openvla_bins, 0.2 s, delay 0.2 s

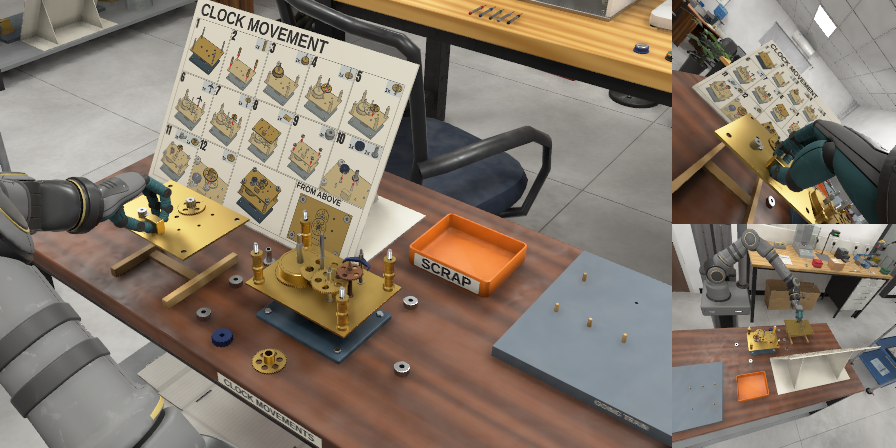R -240 -3 1049, 30 54 79, 58 -76 29, 8, tips 12 32 103, 20 53 106, 4 53 105. Base. Camera 702, -1 -82 -57

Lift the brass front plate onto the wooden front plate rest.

126 138 136 128 128 128 0 128 128 128 128 128 128 128 128 128 128 128 128
